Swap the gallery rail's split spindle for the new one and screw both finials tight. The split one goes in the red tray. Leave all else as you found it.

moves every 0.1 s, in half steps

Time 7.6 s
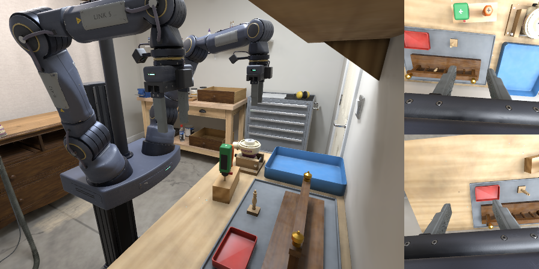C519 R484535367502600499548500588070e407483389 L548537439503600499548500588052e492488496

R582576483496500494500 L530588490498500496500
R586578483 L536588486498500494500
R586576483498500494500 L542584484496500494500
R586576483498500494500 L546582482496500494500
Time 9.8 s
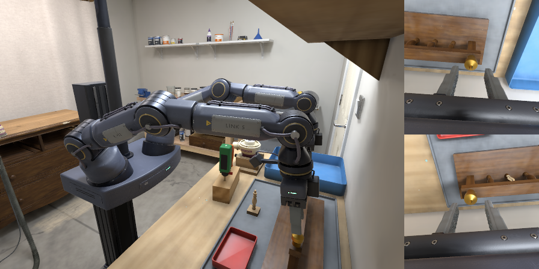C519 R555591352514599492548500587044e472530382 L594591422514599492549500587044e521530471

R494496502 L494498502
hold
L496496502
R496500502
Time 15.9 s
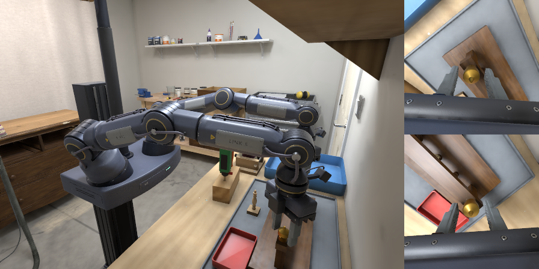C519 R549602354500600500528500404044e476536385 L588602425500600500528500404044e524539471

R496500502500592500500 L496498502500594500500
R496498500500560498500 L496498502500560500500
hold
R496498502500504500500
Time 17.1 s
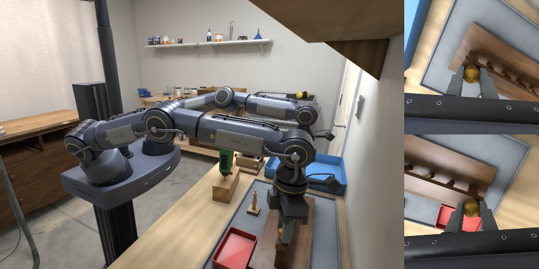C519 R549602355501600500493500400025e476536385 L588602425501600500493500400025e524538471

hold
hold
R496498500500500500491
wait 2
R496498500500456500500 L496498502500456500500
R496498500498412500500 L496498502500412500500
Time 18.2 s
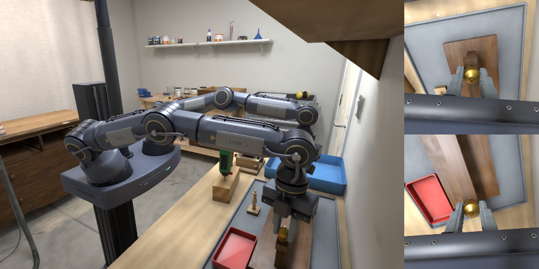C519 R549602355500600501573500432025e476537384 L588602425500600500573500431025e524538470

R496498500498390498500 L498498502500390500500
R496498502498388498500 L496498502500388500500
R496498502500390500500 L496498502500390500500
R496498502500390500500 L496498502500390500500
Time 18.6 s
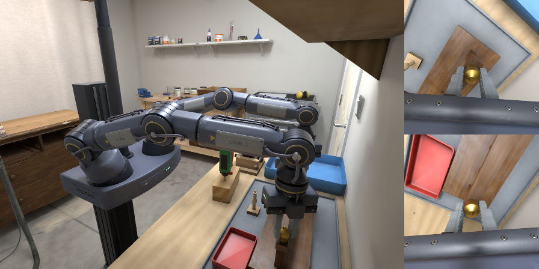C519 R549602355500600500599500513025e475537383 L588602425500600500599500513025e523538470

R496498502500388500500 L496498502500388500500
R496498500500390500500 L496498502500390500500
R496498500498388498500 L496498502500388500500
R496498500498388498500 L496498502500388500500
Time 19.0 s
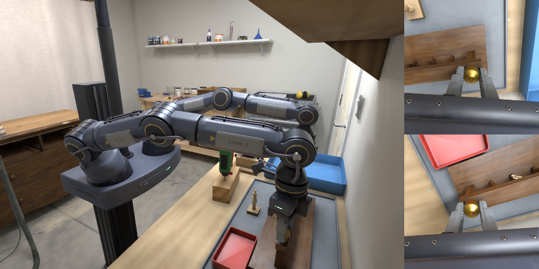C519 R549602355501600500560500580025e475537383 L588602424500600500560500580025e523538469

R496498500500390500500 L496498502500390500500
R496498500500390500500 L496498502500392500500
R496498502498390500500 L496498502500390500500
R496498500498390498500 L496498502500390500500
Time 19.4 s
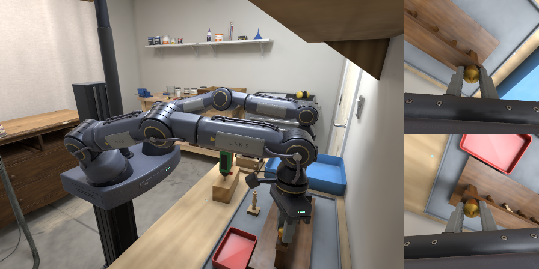C519 R549602355500600501486499599025e475537382 L588602424500600500486500599025e522537468

R496498500498390500500 L498498504500390500500
R496498500498390500500 L496498504500390500500
R496498500498388500500 L496498504500388500500
R496498500498388500500 L496498504500388500500
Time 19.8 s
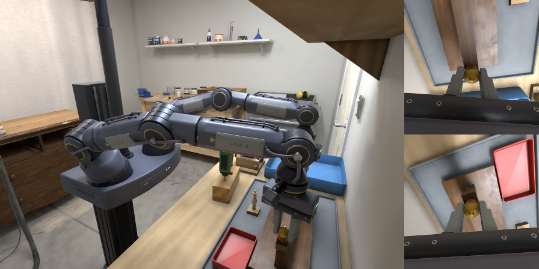C519 R549602355500600501420499560025e474538381 L588602424500600500420500561025e522537468

R496498500498390498500 L496498504500390500500
R496498500498390498500 L496498504500388500500
R496498500498390498500 L496498504500388500500
R496498500498390498500 L496498504500390500500
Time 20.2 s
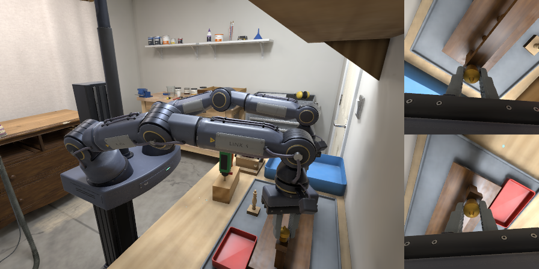C519 R549602355500600500401500486025e474538380 L588602424500600500401500486025e521537467

R496498500498388498500 L496498504500390500500
R496498500500394498500 L496498504500394500500
R496498500500432500500e502518496 L496498504500432500500
L496498504500472500500
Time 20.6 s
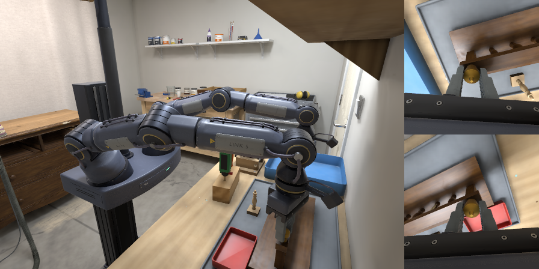C519 R549602355500600500425500434025e474538379 L588602424500600500425500434025e521537466

hold
hold
R496498500500500498510 L496498504500502500510
hold
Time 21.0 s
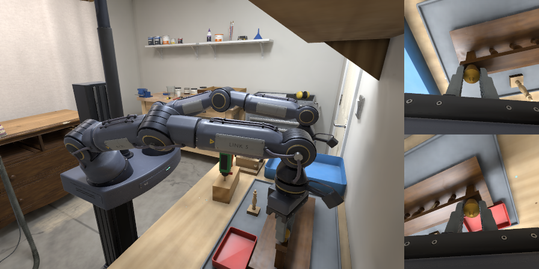C519 R549602355500600501427501432025e473539379 L588602424500600500426500433025e521537466

hold
hold
L496498502
hold
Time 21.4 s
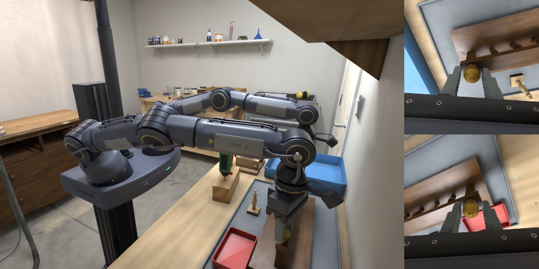C519 R548602354501600500426501432035e473538379 L588602425500600500426500433035e521536466

R496500504500508500500 L496500502500508500500
R496500504500544500500 L496498502500544500500
R498498502500584500500 L496498502500584500500
R498496502500608500500 L496498502500606500500
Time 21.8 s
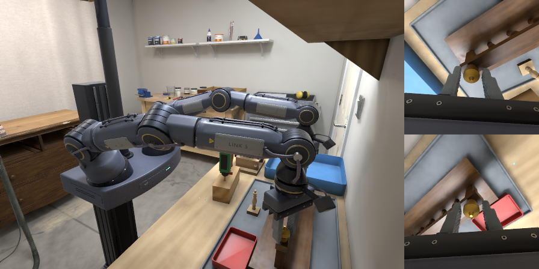C519 R549602354501600500410501457035e473538379 L588601424500600500410500457035e521537466

R496498502500612500500 L496500504500612500500
R496498504502612500500 L496500502500612500500
R496498502502612500500 L496498502500612500500
R496498502500610500500 L496498502500610500500
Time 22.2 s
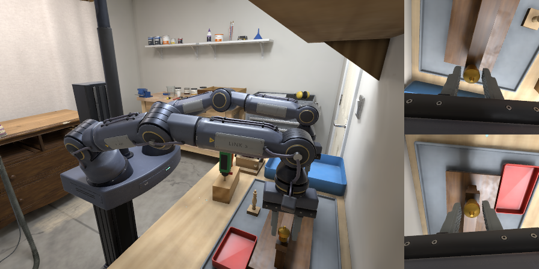C519 R549602354501600500410500543035e474538380 L588602424500600500410500544035e521537467

R496500502500614502500 L496498504500614500500
R496498504502612500500 L496498502500612500500
R496500502502614500500 L496498502500614500500
R496498500500612500500 L496500502500612500500
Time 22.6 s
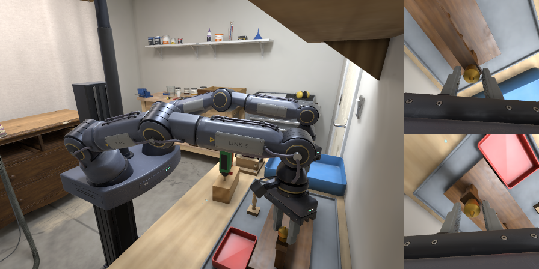C519 R549602354500600501467500594035e474537381 L588602425500600500468500595035e522538468

R496500502500612500500 L496498502500612498500
R496498502500612500500 L496498502500614498500
R496496502500612500500 L496498502500612500500
R496498502500614500500 L496498502500612500500
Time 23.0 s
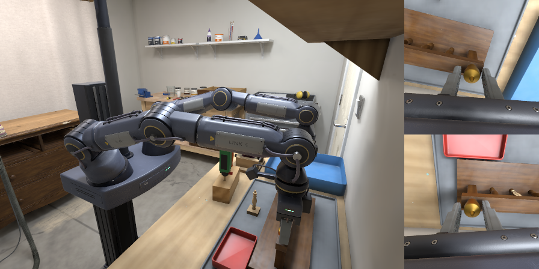C519 R549602354500600500545500590035e475537382 L588602424500600500545500589035e522537468

R496500502502612500500 L496500504500612500500
R496498502502612500500 L496498504500612500500
R496498502500612500500 L496498502502612500500
R496498502500610500500 L496498500500612500500
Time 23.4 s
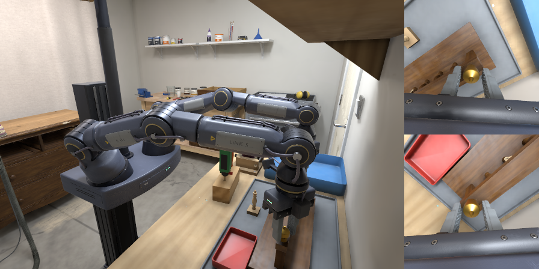C519 R549602355500600500595500531035e475537383 L588602425500600500595500531035e523538469

R496498502500612500500 L496500502500612500500
R496498502500614500500 L498498504500612498500
R496498502500614500500 L496498502500612498500
R496498500500610498500 L496498502500610500500
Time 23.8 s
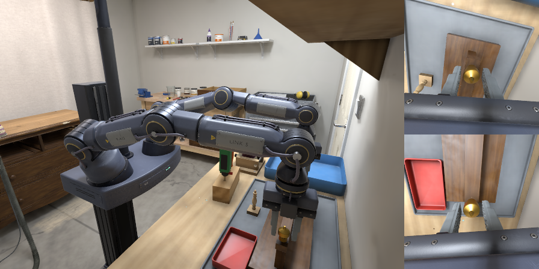C519 R549602354500600500589500454035e476537384 L588602425500600500589500454035e523538470

R496498502500610498500 L496498502500612500500
R496498502500612500500 L496498502500614500500
R496500502502604500500 L496498502500604500500
R496500502500570500500 L496500502500568500500
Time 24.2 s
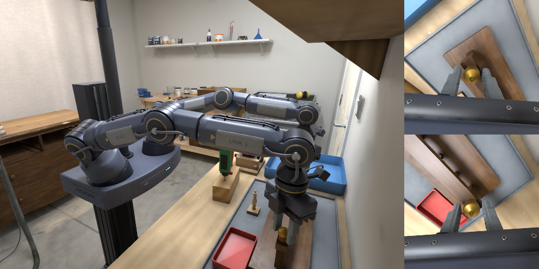C519 R548602354500600501533501406035e476537385 L588602425500600500533500406035e524538470

L496500502500526500500
R498498502500504500500
R496498502500500500483 L496498502500500500483
hold
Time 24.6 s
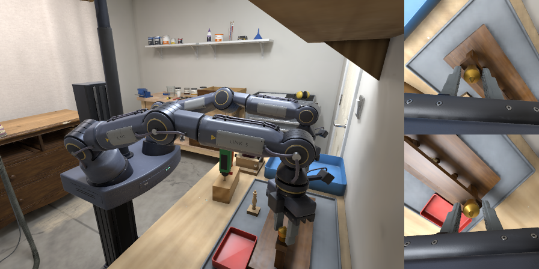C519 R548602355500600500528500404035e476537385 L588602425500600500528500404035e524539470

hold
hold
hold
hold
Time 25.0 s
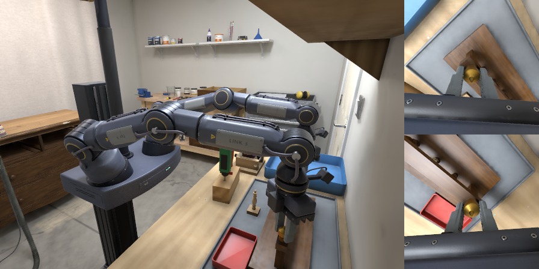C519 R548602355500600500529500404025e476536385 L588602424500600500528500404026e524539470

R496498500500492498500 L496498502500492498491
R496498500500456498491 L496498502500456498500
R496498500500416500500 L496498502500416500500
R496498502500394500500 L496498502500394500500
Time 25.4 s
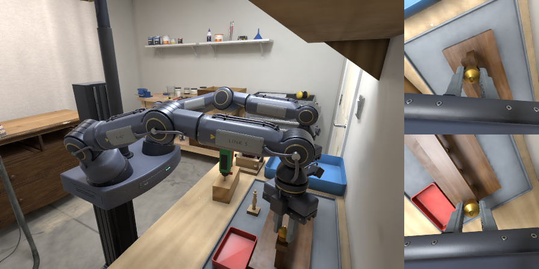C519 R548602355500600500555500416025e476536385 L588602425500600500555500416025e524538470

R496498502498388500500 L496498502500388500500
R496498502498388500500 L496498502500388500500
R496498502500388500500 L496498502500388500500e502512500
R496498502500388500500 L496498502500388500500
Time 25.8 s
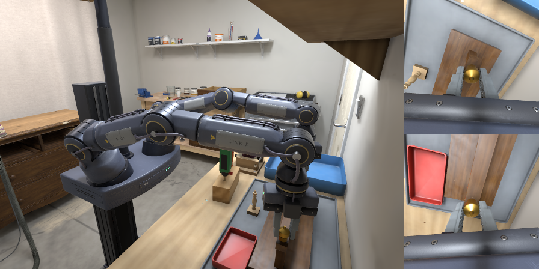C519 R549602355500600500600500491025e475537384 L588602425500600500600500490025e523538470

R496498502500386498500 L496498502500388500500
R496498502500388498500 L496498502500388500500
R496498502500388500500 L496498502500386498500
R496498502500390500500 L496498502500390498500
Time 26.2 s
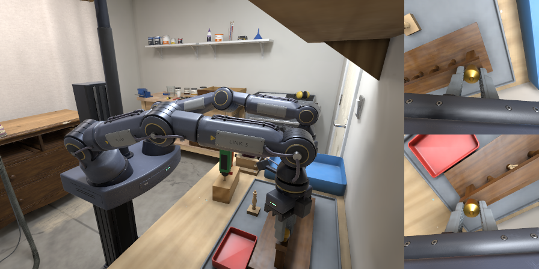C519 R549602355500600500576500565025e475537383 L588602425500600500576500565025e523538470

R496498502500388500500 L498498502500388500500
R496498502500390498500 L498498502500390500500
R496498502500390498500e496508490 L498498502500390498500
R496498500500388500500 L498498502500388498500
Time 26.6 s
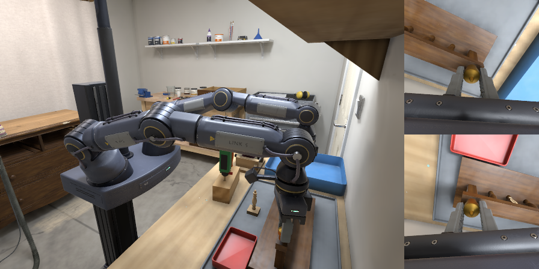C519 R549602355500600500518500598025e474537382 L588602424500600500518500598025e523538469

R496498500498388500500 L498498502500388498500
R496498500498388500500 L498498502500388500500
R496498500498390498500 L496498502500390500500
R496498500498390500500 L496498504500388498500
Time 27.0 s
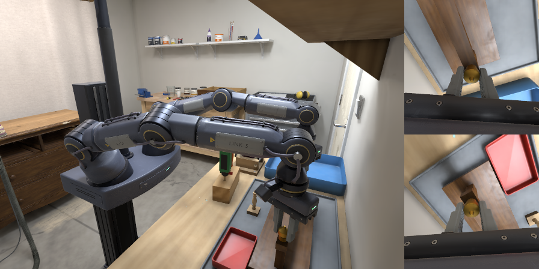C519 R549602355500600501434500575025e474538381 L588602424500600500435500576025e522538468

R496498500498390500500 L496498504500390498500
R496498500498388498500 L496498504500388500500
R496498500498386498500 L498498502500386500500
R496498500498388498500 L498498502500388500500
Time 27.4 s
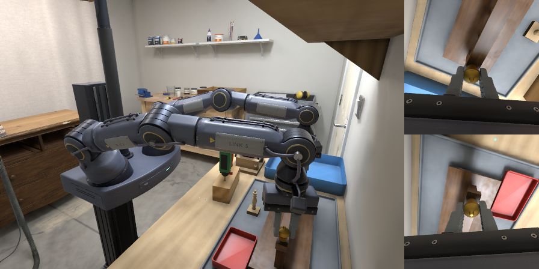C519 R548601355500600500400500506025e474538380 L588601424500600500400500506025e522537467

R496498500498390498500 L496498504500390500500
R496498500500388498500 L496498504500388500500
R496498500500394498500 L496498504500396500500
R496498500500430498500 L496498504500430500500
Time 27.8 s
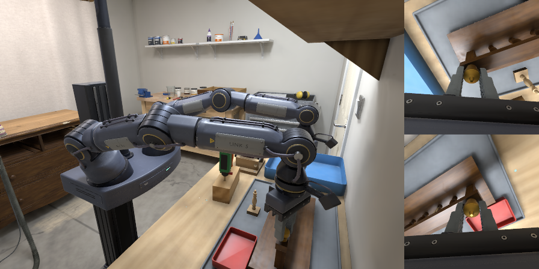C519 R548601355500600500423500436025e474538379 L588601424500600500422500437025e521537467

hold
hold
hold
R498498500500500500510 L496498504500500500510
hold
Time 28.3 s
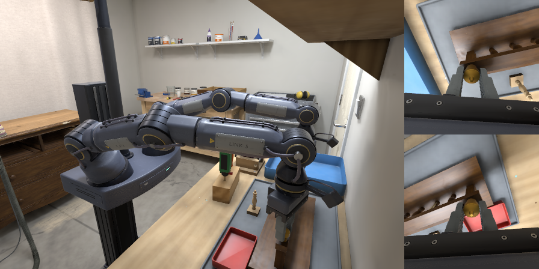C519 R548601355500600501426500432025e474539379 L588601424500600500426500433025e521537467

hold
R496498500
hold
hold
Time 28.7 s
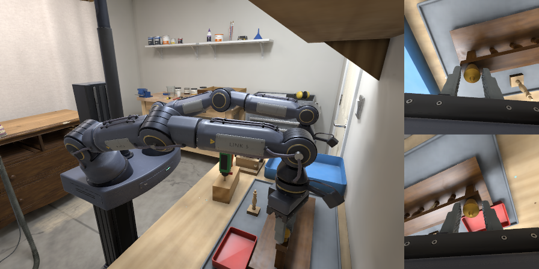C519 R549601354500600500426500432035e474539380 L588601425500600500426500433035e521537467

R496498504500524498500 L496498502500524500500
R496498504500566498500 L496498502500566500500
R496498502500600500500 L496498502500598500500
R498500502500610500500 L496500502500608500500
